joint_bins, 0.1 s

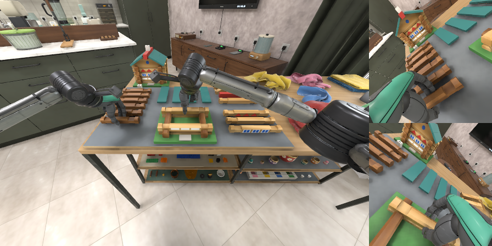R joints 96 22 -76 89 49 -85 66, 622 -3 67, -1 2 -100, 100 -2 -1, 20, tips 15 28 124, 24 63 126, 6 63 125, -10 43 56, -22 42 51. L joints 76 64 -58 107 57 -71 41, 593 274 37, -1 -1 -100, -100 0 1, 32, tips 14 -23 124, 24 -71 126, 6 -70 125, -10 -40 66, -21 -39 60. Torso joints 154. Base. Head 0 29. Camera 198 0 377, 73 0 -68, 0 -100 0

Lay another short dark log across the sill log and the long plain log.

128 128 128 128 128 128 128 13 128 123 129 128 130 129 128 130 129 128 128 128 128 128 128 128 128 128 128 128 128 128 62 128 126 128 128 131 128 128 130 128 128 128 128 128 128 128 128 128 128 128 128 128
